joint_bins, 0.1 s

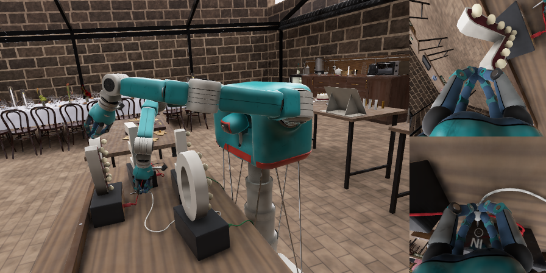R joints 94 28 -109 81 91 -66 33, 508 -137 47, 11 -21 -97, 79 61 -5, 11, tips 0 -10 122, 10 0 121, 0 14 123, -14 0 122. L joints 104 18 -73 45 -84 60 -129, 656 -57 342, 45 -44 -78, -89 -15 -44, 1, tips 0 7 124, 7 0 124, 0 -7 124, -7 0 124. Torso joints 454. Base. Camera 645 900 546, -38 -88 -27, -91 41 -8

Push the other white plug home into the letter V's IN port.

128 128 128 128 128 128 128 0 128 128 128 128 128 128 128 128 128 128 128 128 126 127 127 127 127 126 128 0 128 128 128 128 128 128 128 128 128 128 128 128 128 128 128 128
